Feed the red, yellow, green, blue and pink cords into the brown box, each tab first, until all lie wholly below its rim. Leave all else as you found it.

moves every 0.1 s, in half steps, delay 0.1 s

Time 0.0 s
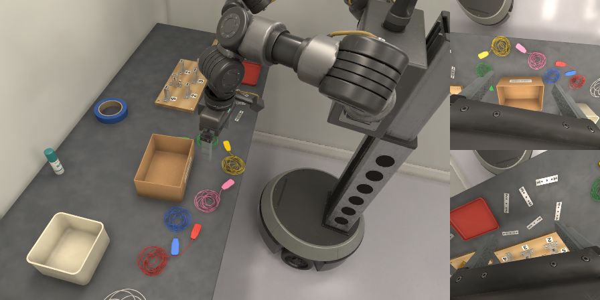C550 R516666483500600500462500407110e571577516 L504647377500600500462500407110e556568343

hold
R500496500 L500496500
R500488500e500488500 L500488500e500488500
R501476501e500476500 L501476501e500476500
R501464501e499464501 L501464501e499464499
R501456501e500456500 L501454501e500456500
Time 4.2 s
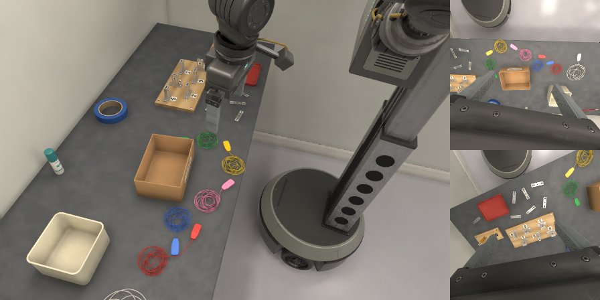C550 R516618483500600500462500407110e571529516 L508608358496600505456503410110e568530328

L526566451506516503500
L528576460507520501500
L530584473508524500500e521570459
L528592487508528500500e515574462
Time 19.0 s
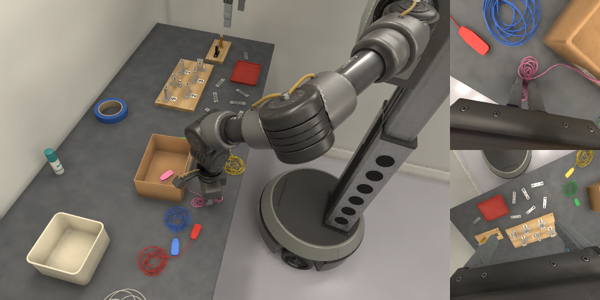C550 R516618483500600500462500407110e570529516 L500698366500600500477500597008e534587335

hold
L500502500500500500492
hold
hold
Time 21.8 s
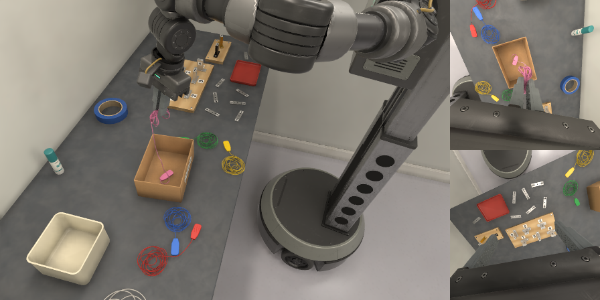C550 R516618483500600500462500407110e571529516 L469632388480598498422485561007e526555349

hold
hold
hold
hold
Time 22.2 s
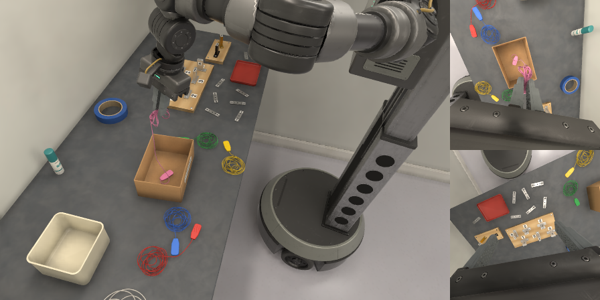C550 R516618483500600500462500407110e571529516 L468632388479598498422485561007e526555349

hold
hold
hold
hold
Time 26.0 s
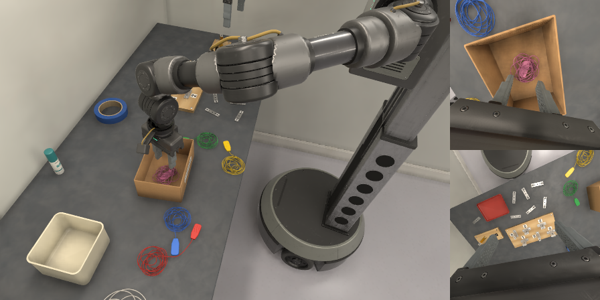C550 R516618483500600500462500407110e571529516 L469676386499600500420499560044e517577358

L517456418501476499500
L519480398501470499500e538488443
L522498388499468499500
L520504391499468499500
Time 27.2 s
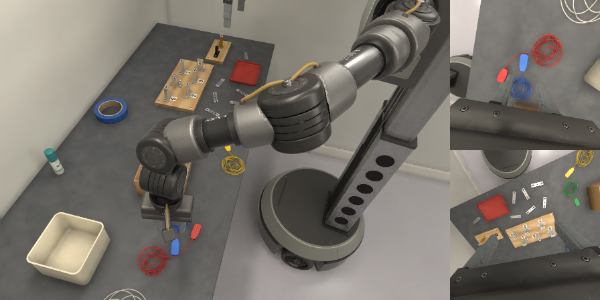C550 R516618483500600500462500407110e570529516 L479683331500600500400500502044e533584336

L503516481
hold
hold
hold
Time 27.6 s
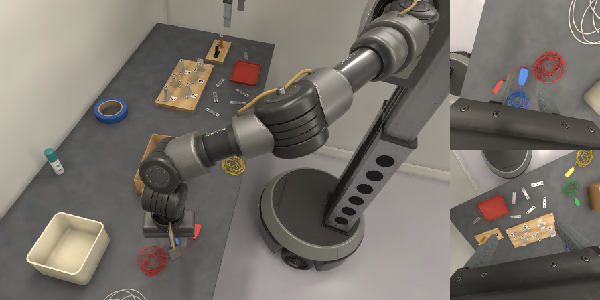C550 R516618483500600500462500407110e570529516 L479686327500600500400500497044e533586336

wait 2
L502510507500500500488
L503522511
L504536514500498500500
L503540511
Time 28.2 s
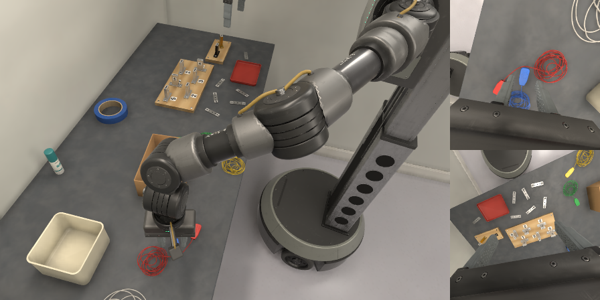C550 R516618483500600500462500407110e570529516 L480689329500600500400500497032e532588337

L502538507
L502532504500500500468
L501520501
hold
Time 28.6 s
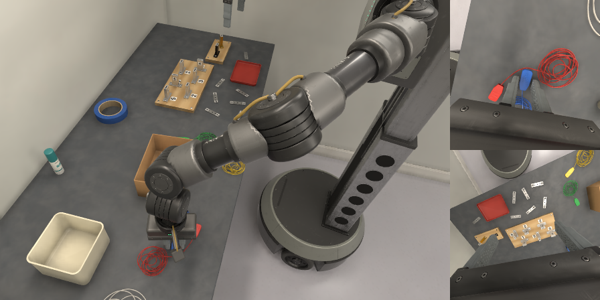C550 R516618483500600500462500407110e570529516 L480696330500600500400500496012e531591339

L499510499
hold
hold
hold
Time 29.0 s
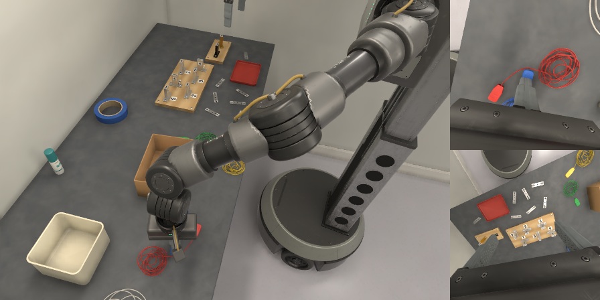C550 R516618483500600500462500407110e570529516 L480696330500600500400500496000e531592339

L499502499
L499496499500500500534
L499494499
hold
hold
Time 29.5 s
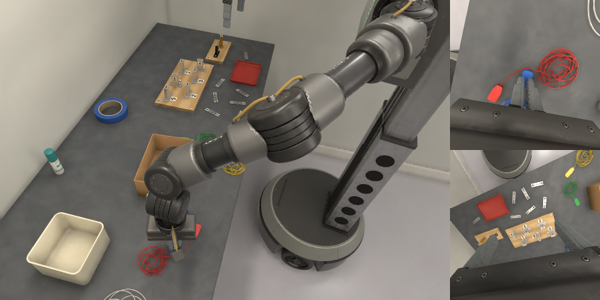C550 R516618483500600500462500407110e570529516 L480696330500600500400500496020e531591339

hold
hold
hold
L500506500
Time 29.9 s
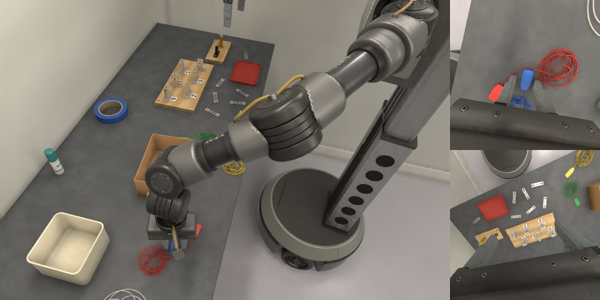C550 R516618483500600500462500407110e570529516 L480695330500600500400500496034e531591339

L503512500
L501510501
L500506500
hold
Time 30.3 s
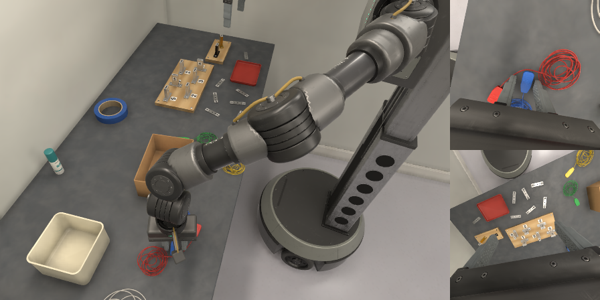C550 R516618483500600500462500407110e570529516 L480697330500600500400500496034e531592339

hold
L500502500500500500490
L500502500500500500490
L500500500500500500490
L500500500500500500490
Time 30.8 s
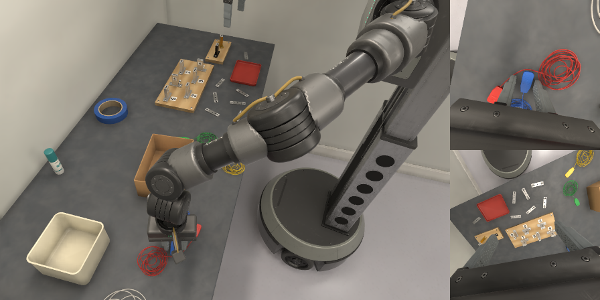C550 R516618483500600500462500407110e570529516 L480697330500600500400500496028e531592339

L500502500500500500490
L501502501500500500490
L501502501500500500490
L500502500500500500491
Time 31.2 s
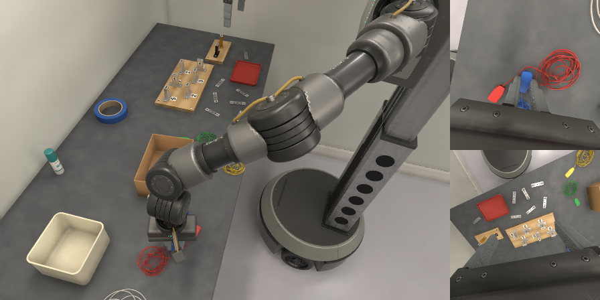C550 R516618483500600500462500407110e570529516 L480697330500600500400500496019e531592339

hold
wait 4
L500486503
L499468507
L497444519
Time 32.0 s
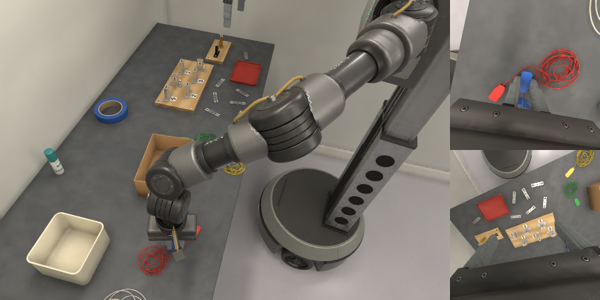C550 R516618483500600500462500407110e570529516 L480694330500600500400500496019e532590338

L493426532
L490416547
L487414559
L483422573
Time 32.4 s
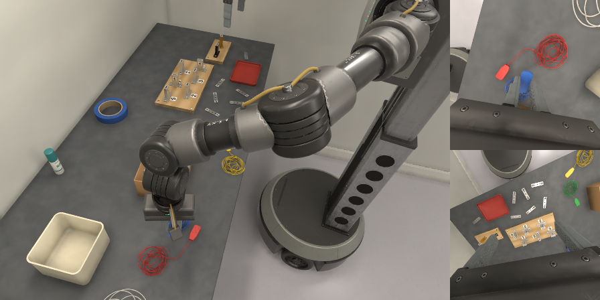C550 R516618483500600500462500407110e570529516 L478679339499600500400499496019e534582335

L480436585
L477456595
L476472602
L476488607e459488552
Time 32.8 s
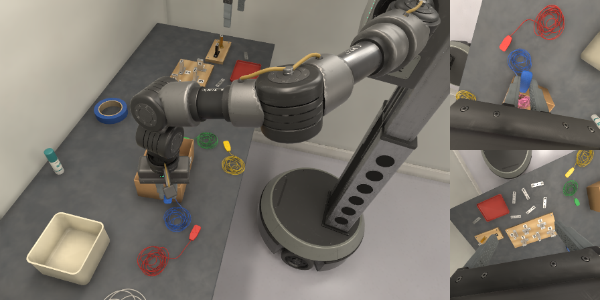C550 R516618483500600500462500407110e570529516 L474669357500600500400500496019e529578341

L477496606
L476498602
L479500592
L484500572
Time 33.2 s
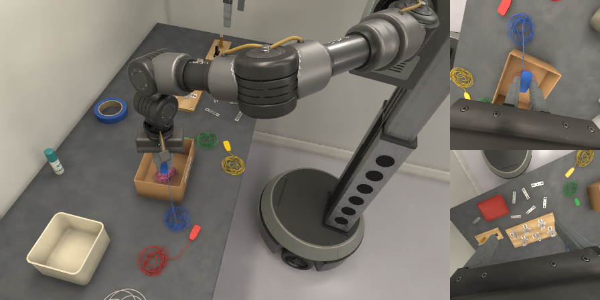C550 R516618483500600500462500407110e571529516 L469668377500600500400500496019e520577352

L490500547
L496500523
L499500507
hold
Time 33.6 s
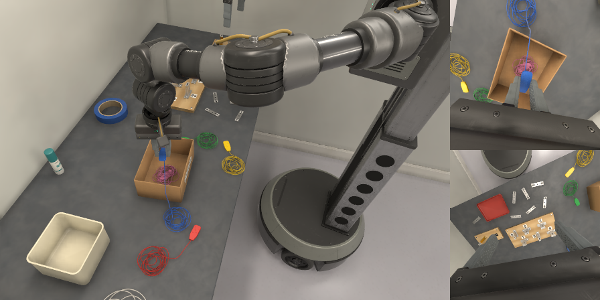C550 R516618483500600500462500407110e571529516 L468668384500600500400500496019e518578356

hold
hold
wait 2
L500514500
L500530500
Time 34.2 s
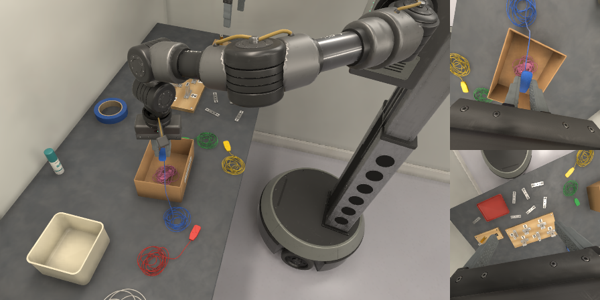C550 R516618483500600500462500407110e571529516 L468668384500600500400500496019e518578356

L501556501
L500574503
L500584503
L500582503
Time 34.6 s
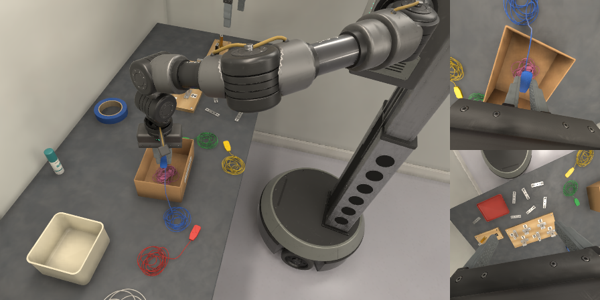C550 R516618483500600500462500407110e571529516 L468678384500600500400500496019e517583358

L500566503
L501546501499500501519
L501522501
L501508501
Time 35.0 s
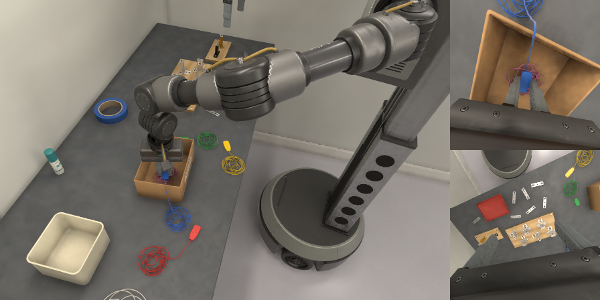C550 R516618483500600500462500407110e571529516 L468692384500600500400500496020e516592362

hold
hold
L500500500
hold
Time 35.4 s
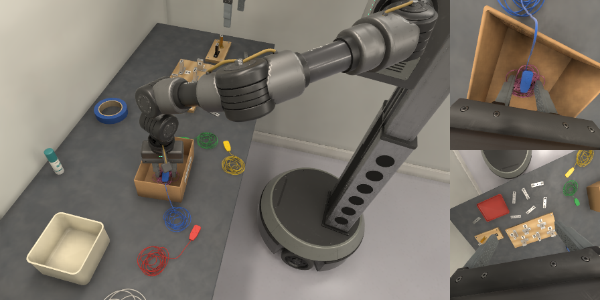C550 R516618483500600500462500407110e571529516 L468693384500600500400500496038e516592362

hold
hold
hold
L501484501
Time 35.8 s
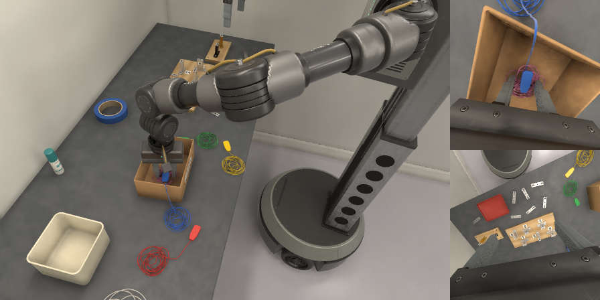C550 R516618483500600500462500407110e571529516 L468693384500600500400500496038e516592362

L500466500e498474493
L500440500
L501420499500500500540
L505406488501500499540
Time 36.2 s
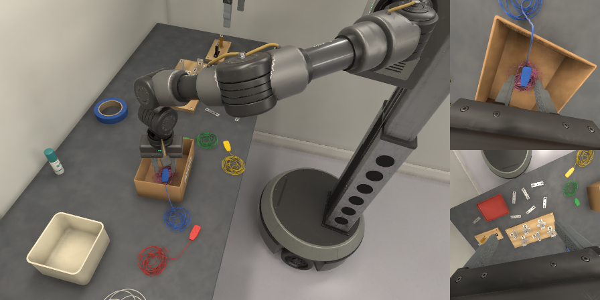C550 R516618483500600500462500407110e571529516 L468683384500600500400500496042e517585359

L510408471501500499540
L520430442503500500540
L528462418506500500500
L533488401
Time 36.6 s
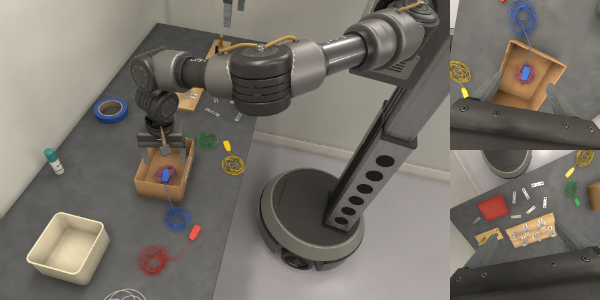C550 R516618483500600500462500407110e571529516 L471669376500600501400500496092e521579352

L532504399506500500500
L529522405506500500500
L527542416506500500500
L522562437506500500500e519522476
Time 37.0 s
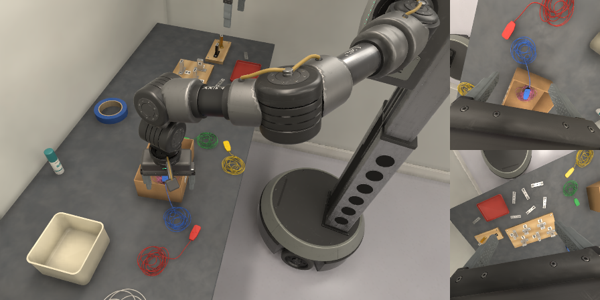C550 R516618483500600500462500407110e571529516 L476671356500600505400500496096e530579339

L514574461504500501500e508522494
L506566481e499524504
L503546494501500501500
L500522500
